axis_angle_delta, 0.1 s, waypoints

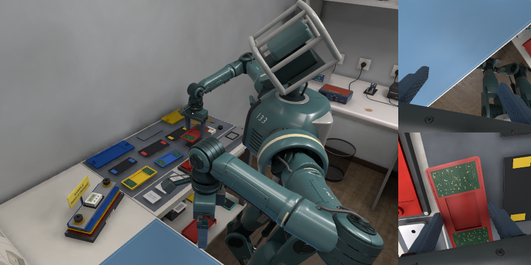R 360 -358 66, 0 0 -100, 87 -49 0, 72. L 273 370 260, 0 0 -100, 0 -100 0, 110. Base. Camera 254 886 849, 6 -84 -54, -100 -8 2

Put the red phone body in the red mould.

right position: -1.2 5.4 4.2; rotation: 0.33 0.68 -0.65 0.7; gripper: 6.6
left position: 0.0 0.0 0.0
base: 0.1 0.0 0.1
